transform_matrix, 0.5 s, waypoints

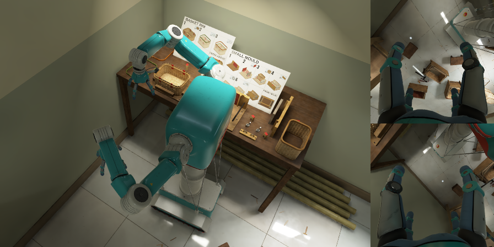R 348 21 368, 0 0 -100, 0 100 0, 126, tips 0 -73 123, 72 0 123, 0 72 123, -72 0 123. L 279 423 294, 1 0 -100, 0 -100 0, 126, tips 0 73 123, 73 0 123, 0 -73 123, -73 0 123. Base. Camera -237 890 1461, 21 -56 -80, -91 -42 6
right matrix: -1.000 -0.001 0.004 0.348 -0.001 1.000 -0.003 0.021 -0.004 -0.003 -1.000 0.368; gripper: 0.126; thumb: 0.000 -0.073 0.123; index: 0.072 0.000 0.123; middle: 0.000 0.072 0.123; ring: -0.072 0.000 0.123
left matrix: 1.000 0.001 0.005 0.279 0.001 -1.000 -0.003 0.423 0.005 0.003 -1.000 0.294; gripper: 0.126; thumb: 0.000 0.073 0.123; index: 0.073 0.000 0.123; middle: 0.000 -0.073 0.123; ring: -0.073 0.000 0.123
base: 0.000 0.000 0.000

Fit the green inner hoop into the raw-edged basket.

right matrix: -1.000 0.000 -0.002 0.353 0.000 1.000 0.000 0.017 0.002 0.000 -1.000 0.367
left matrix: 1.000 0.000 -0.002 0.285 0.000 -1.000 0.001 0.420 -0.002 -0.001 -1.000 0.294
base: 0.119 -0.002 -0.090
